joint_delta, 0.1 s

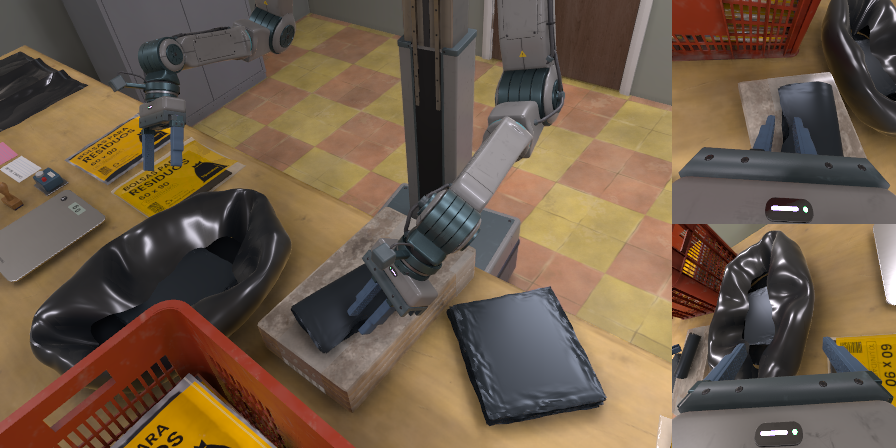R joints 2 14 109 31 -68 -166, 580 -249 168, 63 31 -71, -2 -91 -41, 110. L joints 17 14 79 -135 67 -32, 672 271 102, 50 -45 -74, -47 -86 20, 25. Torso joints 885. Camera 1070 611 806, -54 -48 -69, -56 82 -14

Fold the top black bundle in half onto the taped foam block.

L508527528519531521520
